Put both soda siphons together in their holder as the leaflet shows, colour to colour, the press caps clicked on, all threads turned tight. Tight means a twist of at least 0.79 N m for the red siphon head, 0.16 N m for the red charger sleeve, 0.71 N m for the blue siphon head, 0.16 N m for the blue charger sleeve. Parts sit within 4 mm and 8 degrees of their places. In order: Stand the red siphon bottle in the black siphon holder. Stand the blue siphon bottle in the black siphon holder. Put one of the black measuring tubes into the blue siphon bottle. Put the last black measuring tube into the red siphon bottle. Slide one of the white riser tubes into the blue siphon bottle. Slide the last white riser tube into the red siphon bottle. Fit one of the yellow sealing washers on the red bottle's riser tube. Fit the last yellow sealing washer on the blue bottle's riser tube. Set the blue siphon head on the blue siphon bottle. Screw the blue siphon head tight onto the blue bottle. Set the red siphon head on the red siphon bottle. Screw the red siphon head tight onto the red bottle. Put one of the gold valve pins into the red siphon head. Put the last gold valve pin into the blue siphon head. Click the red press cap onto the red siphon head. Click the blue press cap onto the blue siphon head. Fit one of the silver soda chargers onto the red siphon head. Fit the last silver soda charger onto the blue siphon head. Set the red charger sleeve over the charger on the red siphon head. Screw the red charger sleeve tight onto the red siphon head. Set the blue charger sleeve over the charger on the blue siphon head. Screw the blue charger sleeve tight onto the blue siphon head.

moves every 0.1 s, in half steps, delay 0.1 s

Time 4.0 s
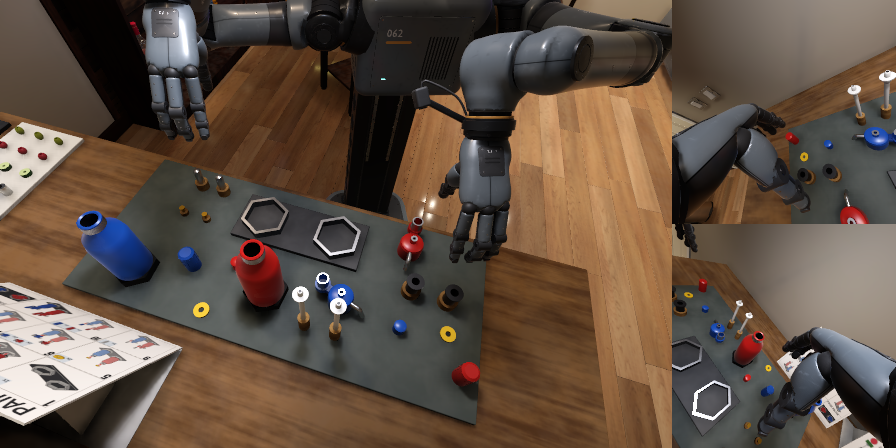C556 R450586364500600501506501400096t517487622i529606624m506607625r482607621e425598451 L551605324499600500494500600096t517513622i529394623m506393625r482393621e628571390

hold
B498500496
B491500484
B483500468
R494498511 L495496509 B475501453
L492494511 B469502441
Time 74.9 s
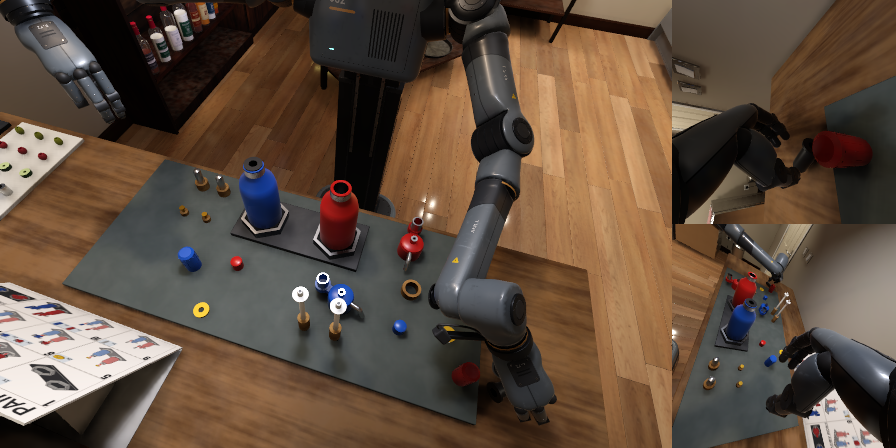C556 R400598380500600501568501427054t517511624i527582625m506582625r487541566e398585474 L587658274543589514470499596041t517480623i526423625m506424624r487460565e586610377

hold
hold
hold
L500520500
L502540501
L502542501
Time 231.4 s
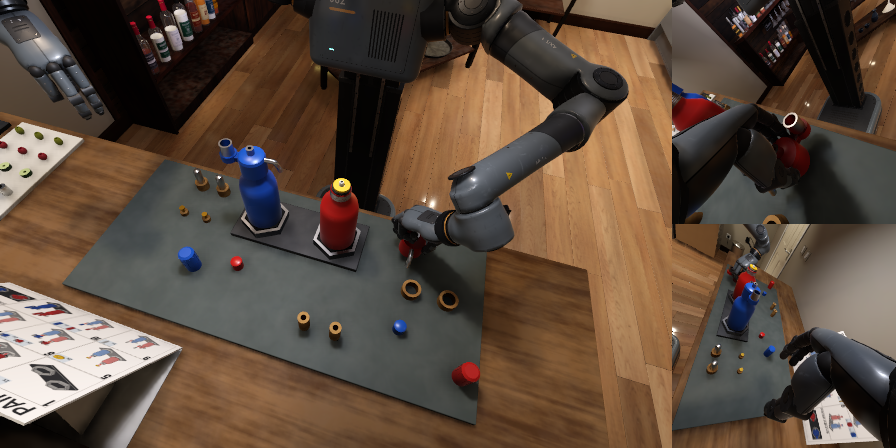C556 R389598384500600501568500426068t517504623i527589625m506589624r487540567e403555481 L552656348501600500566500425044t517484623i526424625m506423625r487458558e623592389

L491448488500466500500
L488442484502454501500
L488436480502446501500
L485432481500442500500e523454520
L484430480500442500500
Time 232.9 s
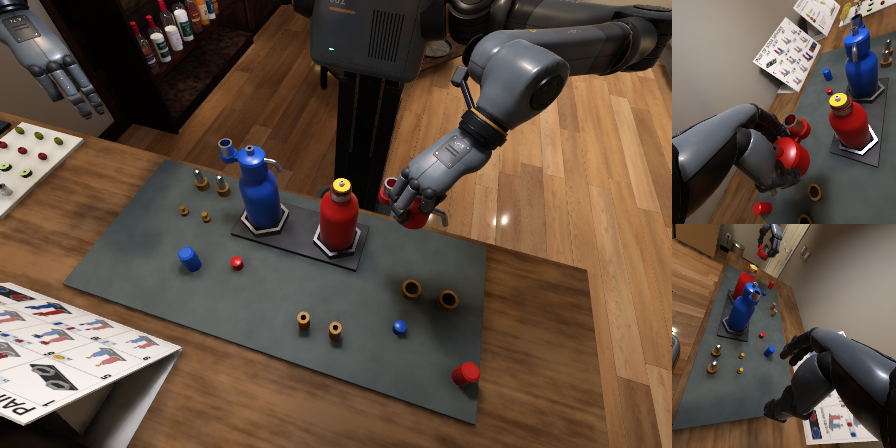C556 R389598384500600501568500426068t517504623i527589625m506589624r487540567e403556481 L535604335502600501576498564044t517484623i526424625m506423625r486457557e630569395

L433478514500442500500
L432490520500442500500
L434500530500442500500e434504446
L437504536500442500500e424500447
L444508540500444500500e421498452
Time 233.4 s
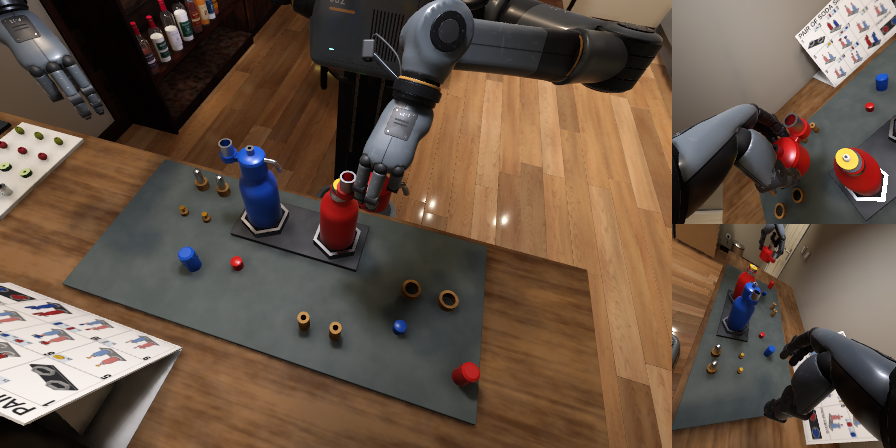C556 R389598384500600501568500426068t517504623i527589625m506589624r487540567e403555481 L519601339501600501536499593044t517484623i526424625m506423625r486457557e617570384

L454510543500450500500
L465510543500470500500
L476512539500488500500
L487510532
L494506524
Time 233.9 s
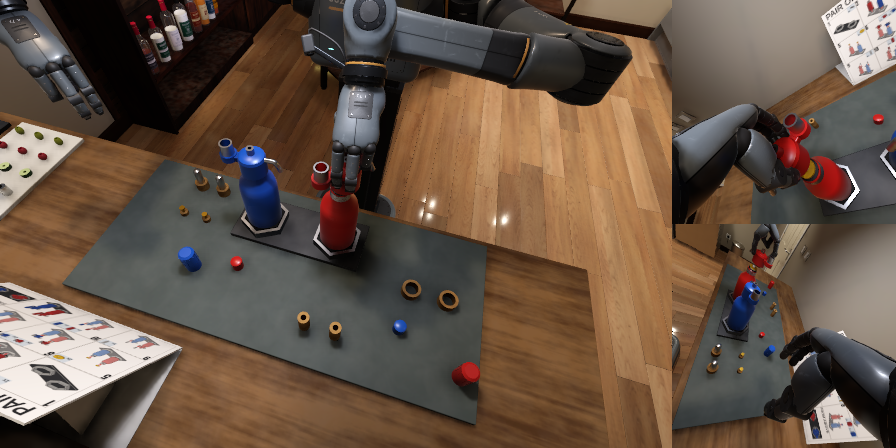C556 R388598384500600501568500426068t517504623i527589625m506589624r487540567e403555481 L509604350501600500507500600044t517484623i526424625m506423625r486457557e601570375

L497504514
hold
hold
hold
hold
L499506506492500502500
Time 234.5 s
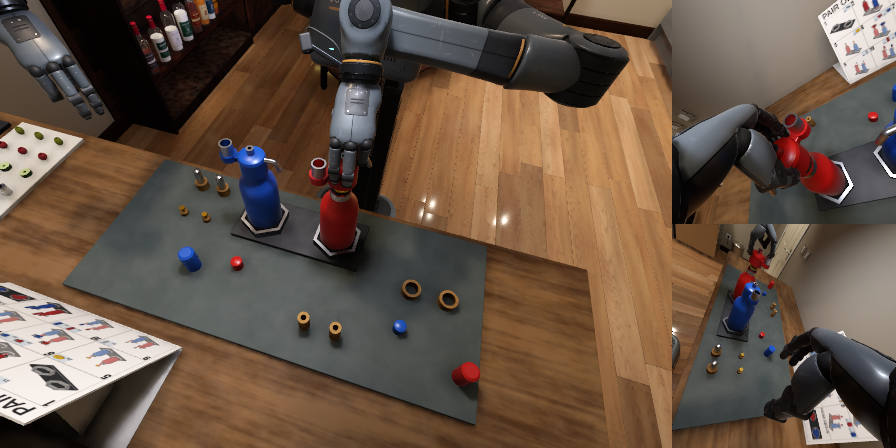C556 R389598384500600501568500426068t517504623i527589625m506589624r487540567e403555481 L508605352501600500507499600044t517484623i526424625m506423625r486457557e600571375

L497514510485500503500
L499518511481500501500
L501518510483498502500
L501516507490500501500
L501514503496500500500
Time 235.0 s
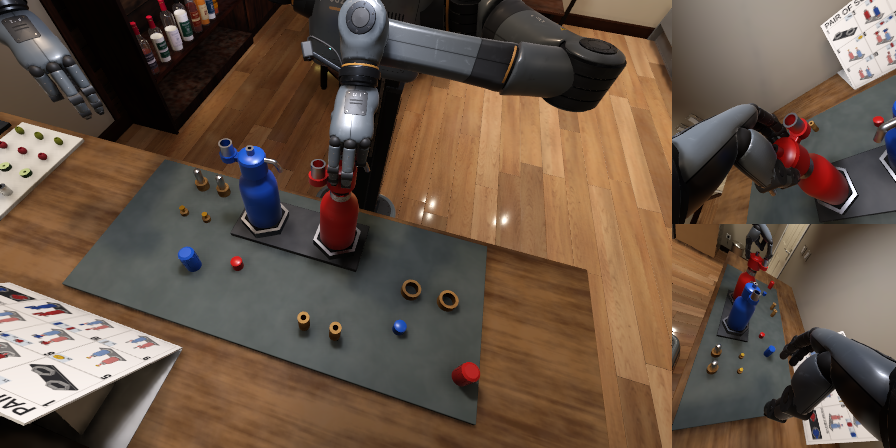C556 R389598384500600501568500426068t517504623i527589625m506589624r487540567e403555481 L508609354499599488506512599044t517484623i526424625m506423625r486457557e600573374

L500512500
L500510500
L499504497
L500502496
L501502494504500500500
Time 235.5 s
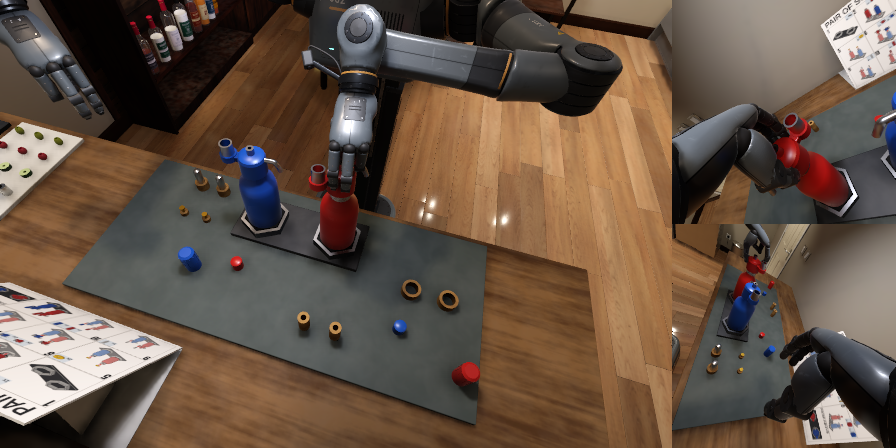C556 R389598384500600501568500426068t517504623i527589625m506589624r487540567e403555481 L508612354500599486506514599044t517484623i526424625m506423625r486457557e600574374

L501502494510500499500
L500504496512500500500
L498506495513500500500
L499508493514500499500
L500508496513500498500
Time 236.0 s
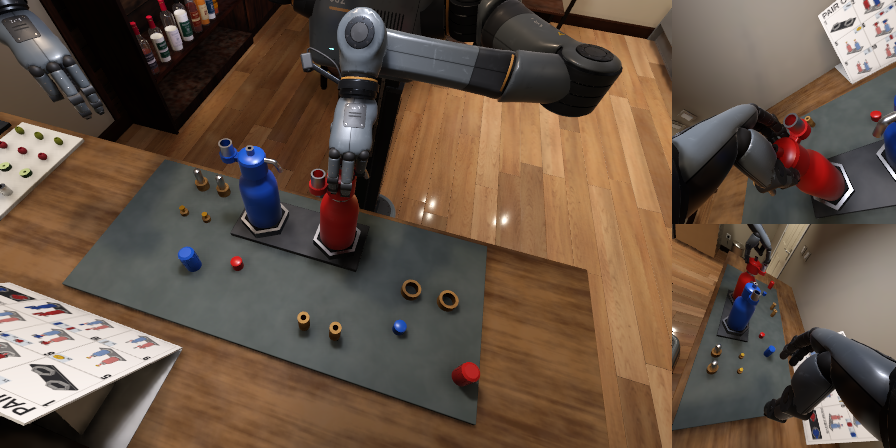C556 R389598384500600501568500426068t517504623i527589625m506589624r487540567e403555481 L508613353500600495506505600044t516484623i526424625m506423625r486457557e600575374

L499506497507500499500
hold
hold
L500504500500518500500e517496507
L500506500500540500500
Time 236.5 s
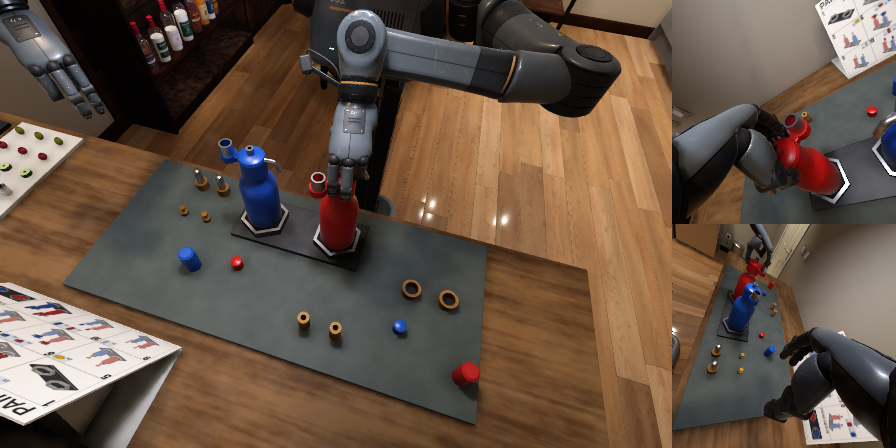C556 R389598384500600501568500426068t517504623i527589625m506589624r487540567e403555481 L508613353501600501506499600044t516484623i526424625m506423625r486457557e600575374

L502506501501562498500
L501506503501580498500
L499506502502592501500e560496533
L499504502502598501500
L501504503500602500500
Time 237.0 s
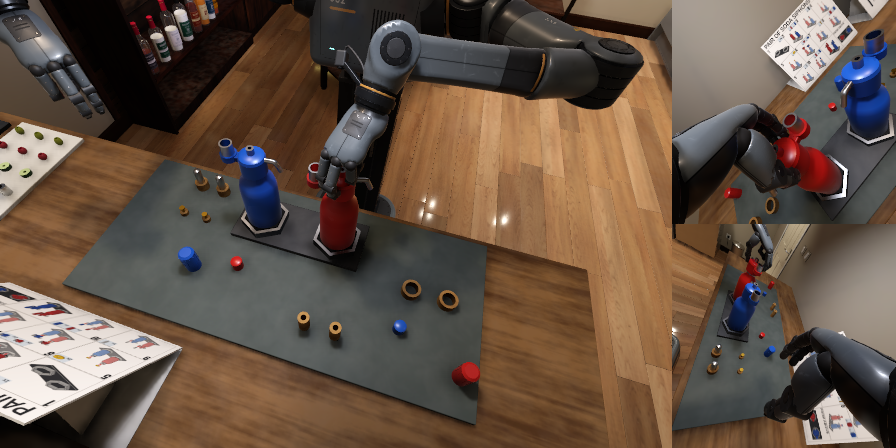C556 R389598384500600501568500426068t517504623i527589625m506589624r487540567e403555480 L508614353502600501562498579044t517484623i526424625m506424624r486457557e612574380

L500504500500602500500
L500504500502600501500
L501504503502600501500
L502504501500602500500
L500504500501602498500
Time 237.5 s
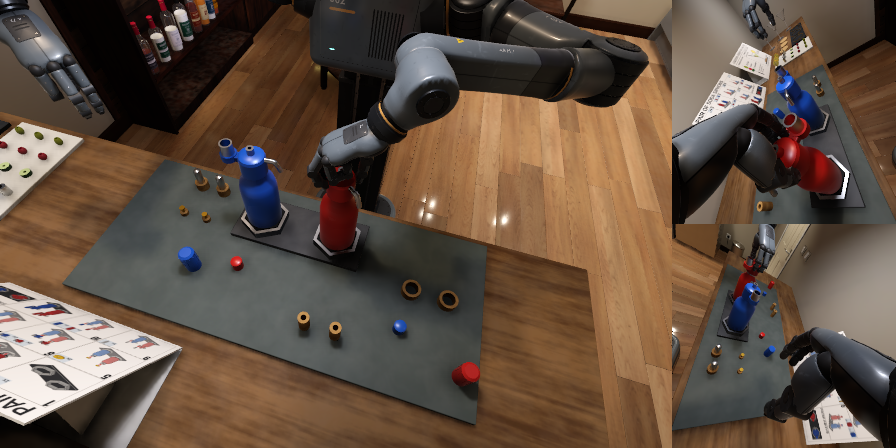C556 R389598384500600501568500426068t517504623i527589625m506589624r487540567e403556481 L508614353502600500600498497044t517484623i526424625m506424624r486457557e614576381

L499504502501602498500
L501504503501602498500e418512467
L501504503501602498500t500470492i499515497m500514496
L499504502499602497500
L500504500499594497500e416490483
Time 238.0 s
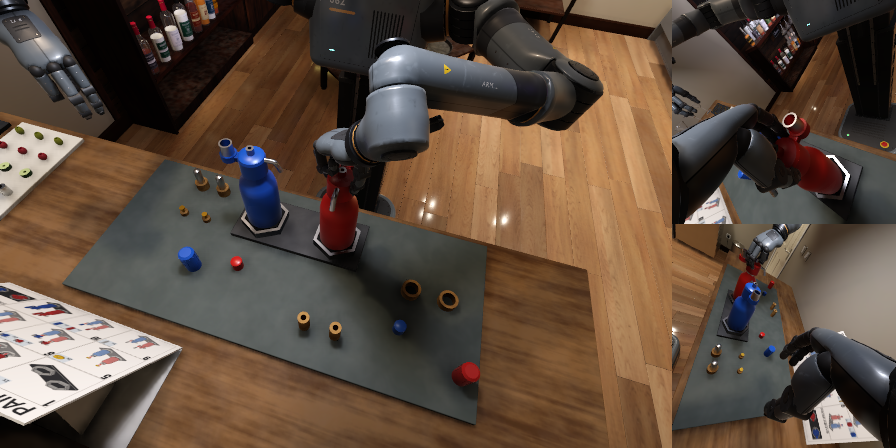C556 R389598384500600501568500426068t517504623i527589625m506589624r487540567e403556481 L509614353501600499556499417044t518484623i526424625m506424624r486457557e594581372

Re500496500 L500504500499582497500e434462491
L499504502498566499500e452450496
L499504502498550499500e464458499
L500504500499528497500
hold
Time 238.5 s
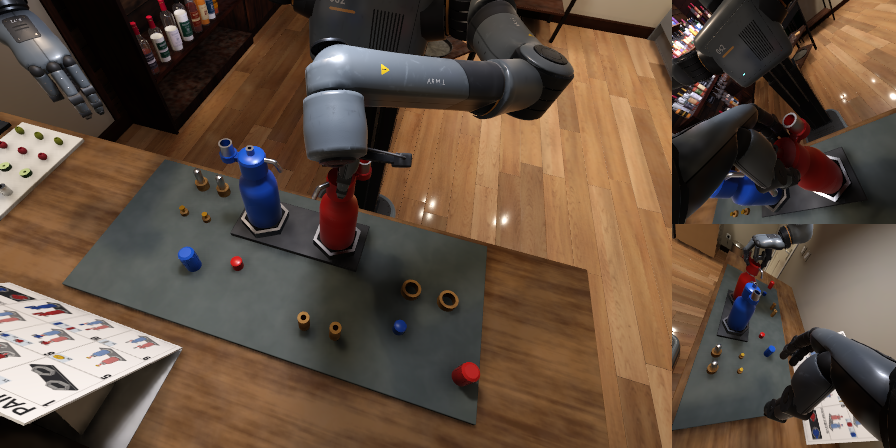C556 R389598384500600501568500426068t517504623i527589625m506589624r487540567e403555481 L509614353500600499491499400044t517484623i526424625m506424624r486457557e578573370

hold
hold
Lt500484498i500508499m500508499
Lt501500500i500500501m500501500
Lt500501500i500499500m500499500
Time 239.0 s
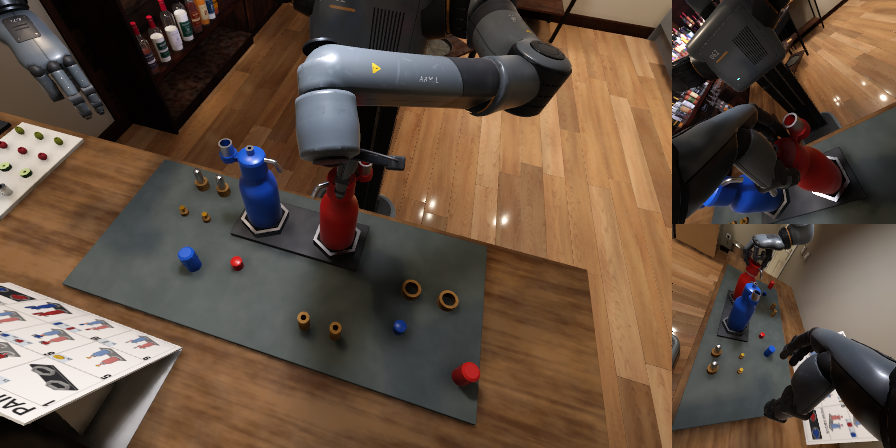C556 R389598384500600501568500426068t517504623i527589625m506589624r487540567e403555481 L509614353501600499487499401045t517485624i526424625m506423625r486457557e577572370

L500504500500502500500t500501500i500498500m500498500
Lt499501500i500498500m500497500
Lt499501500i500497500m500497500
L501502503t499507500i501492500m500492500r500501503
Lt500510500i501491500m500491500r500501505
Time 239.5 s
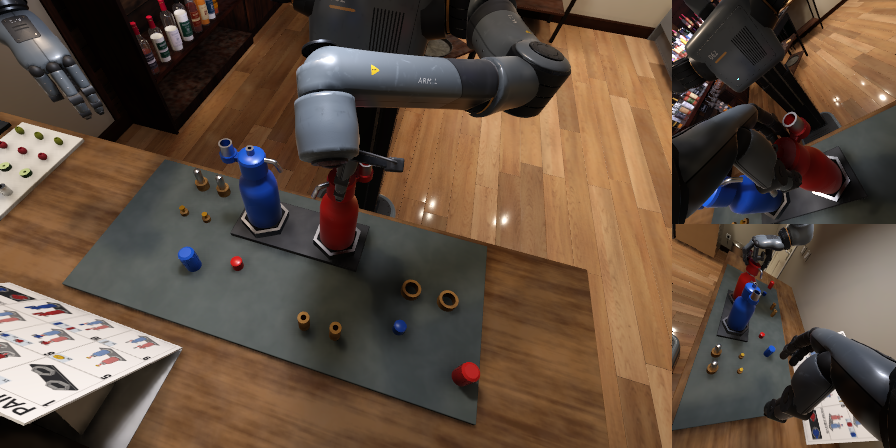C556 R389598384500600501568500426068t517504623i527589625m506589624r487540567e403555481 L509614353500600499486500401052t517488624i527420625m506420625r486458557e577572370

Lr500501505
Lt500503500m500497500r500501505
L500492500t500499500r500501505e501484503
L500476500t500498500e500468504
L500462500t500498500e497462505
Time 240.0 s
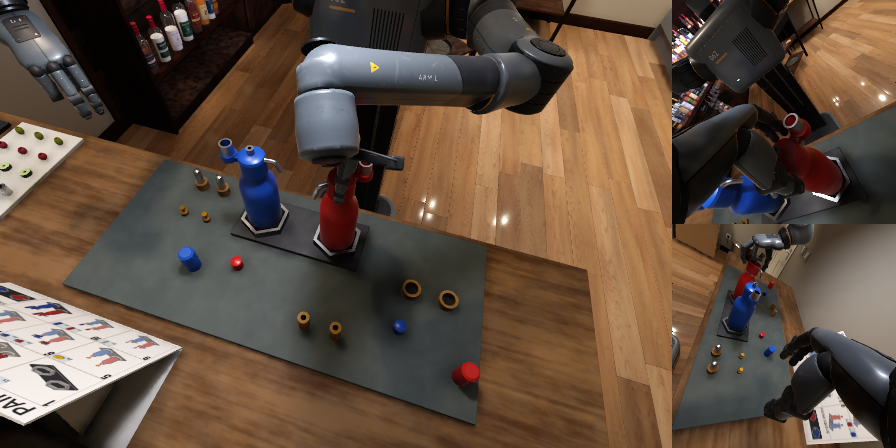C556 R389598384500600501568500426068t517504623i527589625m506589624r487540567e403555481 L509613353501600499486499401068t517496624i527412625m506412625r487460565e577571370

L500452500e494464506
L500452500500496500500e497474505
L500464500500488500500e505486503
L502480501500472500500e520492502
L502492501500450500500e538494502
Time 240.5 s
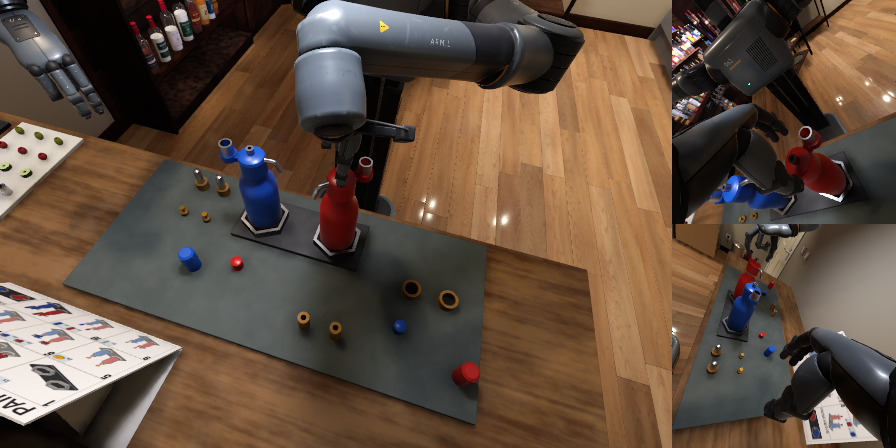C556 R389598384500600501568500426068t517504623i527589625m506589624r487540567e403555481 L508602353501600499493499400066t517495624i527412625m506412625r487460566e577563371

L502498501500430500500e556500506
L500500500500414500500
L499500502502406501500
L501498503501404503500
L501498503499402502500e586476535
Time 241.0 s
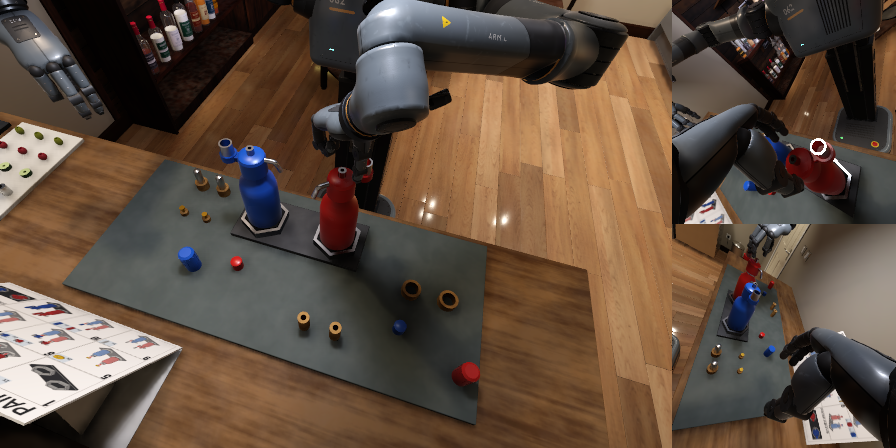C556 R389598384500600501568500426068t517504623i527589625m506589624r487540567e403556480 L508602353502600499569498427066t517495624i527412625m506412625r487460566e597562375

L499500502499402502500
L497498501499404502500
L498500499501404503500
L498498499499404502500
L497500501499406502500e527464533
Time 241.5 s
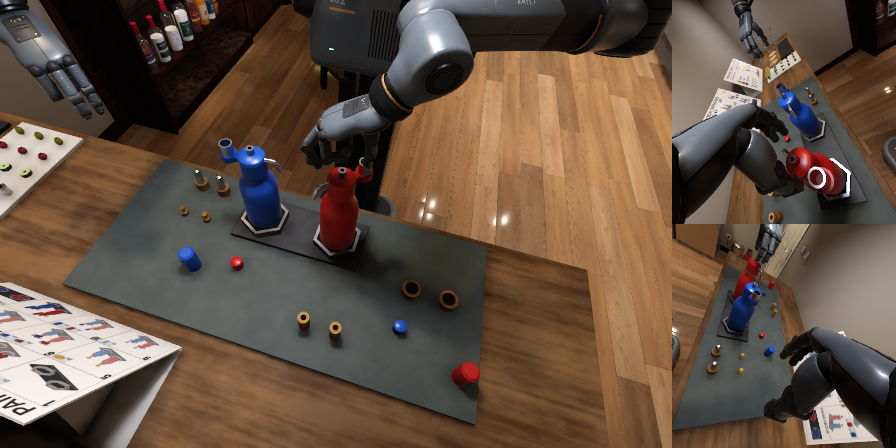C556 R389598384500600501568500426068t517504623i527589625m506589624r487540567e403556480 L508602353503600501600497502066t517495624i527412625m506412625r487460566e612556384

L497500501499408502500
L497498501499408502500
L498500499500406500500
L498500499498404499500
L498500499498404499500
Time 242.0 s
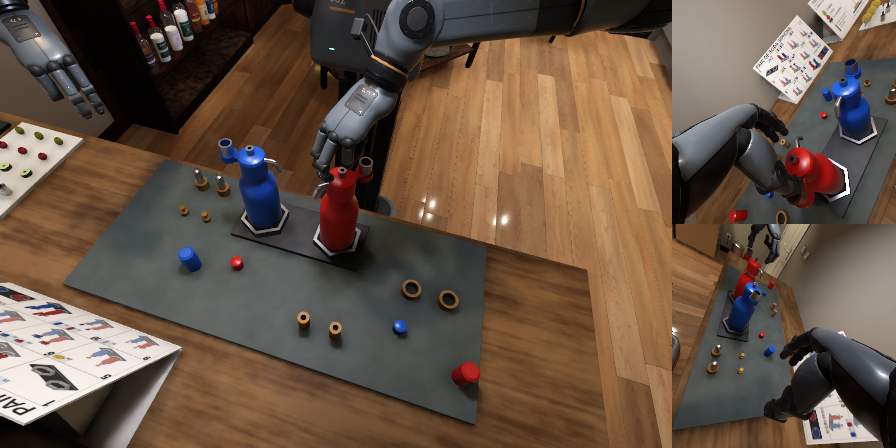C556 R389598384500600501568500426068t517504623i527589625m506589624r487540567e403555481 L508601353501600503562497578066t517495624i527412625m506412625r487460566e613549388

L496498498498402499500e431472476
L499498497498404499500
L499498497498414499500
L501500498499426497500e429468493
L503500499499442497500
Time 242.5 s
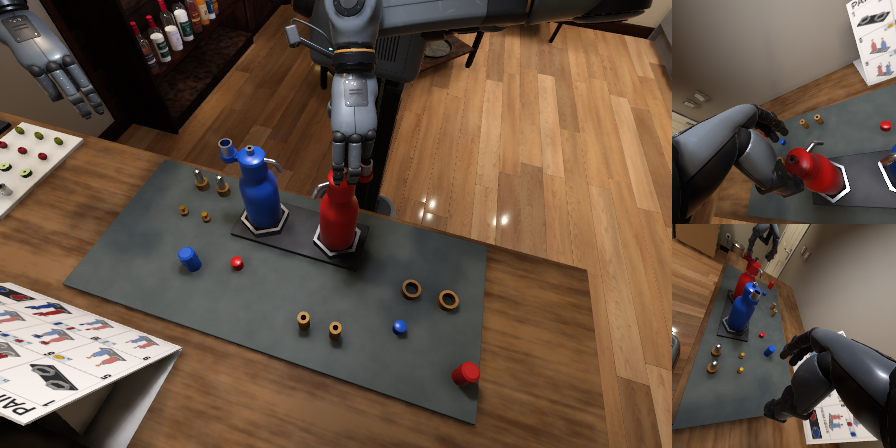C556 R389598384500600501568500426068t517504623i527589625m506589624r487540567e403555481 L507601352499600502476498597066t517495624i527412625m506412625r487460566e593541382

L502498501498460499500
L500498500498480499500
L500498500
hold
hold
hold
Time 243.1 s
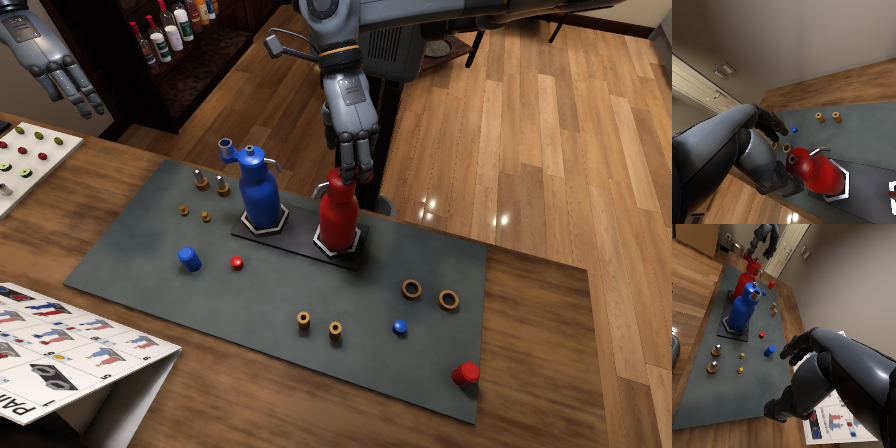C556 R389598384500600501568500426068t517504623i527589625m506589624r487540567e403555481 L508601352499600501458499591066t517495624i527412625m506412625r487460566e587540382

L500518500
L502538501499500497500
L502548501
L500546500
L500538500
